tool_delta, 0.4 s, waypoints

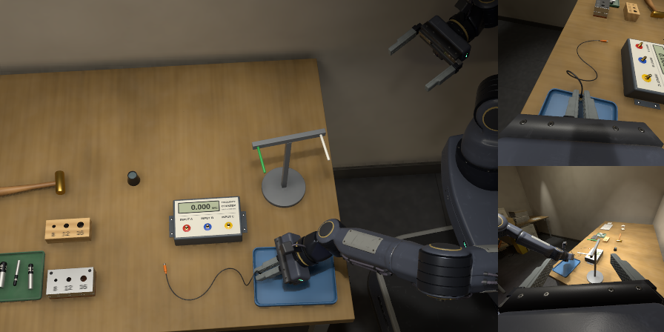R 368 1231 928, -79 22 -57, -59 -1 81, 110. L 41 1580 575, -74 66 -14, -19 -1 98, 8. Camera 2423, 1 88 48, 100 -1 0

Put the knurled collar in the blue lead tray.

R500500500500500500500 L472471501497493504492
